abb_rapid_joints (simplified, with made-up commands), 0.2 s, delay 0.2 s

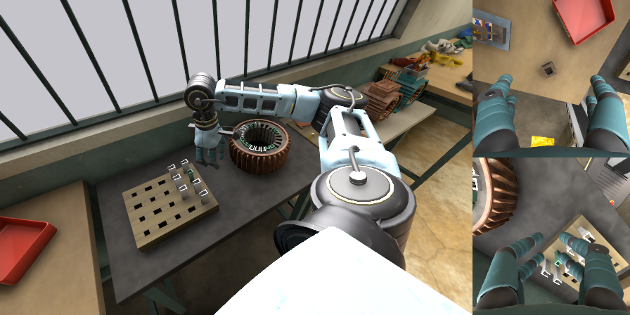R joints 69 71 -67 112 -95 98 103, 428 -324 154, -3 -3 -100, -44 90 -1, 23, tips 18 -19 131, 19 20 131, -19 20 131, -19 -20 131. L joints 119 52 -108 86 -73 97 -57, 511 294 287, 0 0 -100, 0 -100 0, 112, tips 19 66 131, 19 -66 131, -19 -66 131, -19 66 131. Torso joints 652. Base. Head -49 46. Camera 106 -61 593, 45 -52 -72, -75 -66 0
T_ROB_R: MoveAbsJ [68.8,71.2,-66.8,112.0,-95.4,97.7,103.1], v10, fine, tool0;
T_ROB_R: g_MoveTo 22.7;
T_ROB_R: Set_thumb [18.4,-19.3,131.4];
T_ROB_R: Set_index [18.6,19.7,131.4];
T_ROB_R: Set_middle [-18.6,19.5,131.0];
T_ROB_R: Set_ring [-18.6,-19.7,130.9];
T_ROB_L: MoveAbsJ [119.0,51.9,-107.6,86.5,-72.9,96.7,-57.2], v10, fine, tool0;
T_ROB_L: g_MoveTo 111.7;
T_ROB_L: Set_thumb [18.6,66.1,131.0];
T_ROB_L: Set_index [18.6,-66.1,131.0];
T_ROB_L: Set_middle [-18.6,-66.1,131.0];
T_ROB_L: Set_ring [-18.6,66.1,131.0];
Set_torso [651.8];
Set_base [0.0,0.0,0.0];
Set_head [-48.9,46.3];

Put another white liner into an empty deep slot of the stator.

T_ROB_R: MoveAbsJ [73.3,52.4,-71.1,108.1,-98.1,98.4,76.1], v400, fine, tool0;
T_ROB_R: g_MoveTo 22.6;
T_ROB_R: Set_thumb [18.4,-19.6,130.9];
T_ROB_R: Set_index [18.6,20.2,130.8];
T_ROB_R: Set_middle [-18.6,19.2,130.9];
T_ROB_R: Set_ring [-18.6,-19.8,130.9];
T_ROB_L: MoveAbsJ [119.1,52.0,-107.5,86.6,-72.9,96.8,-57.1], v10, fine, tool0;
Set_base [0.1,0.0,0.0];
Set_head [-48.7,46.3];
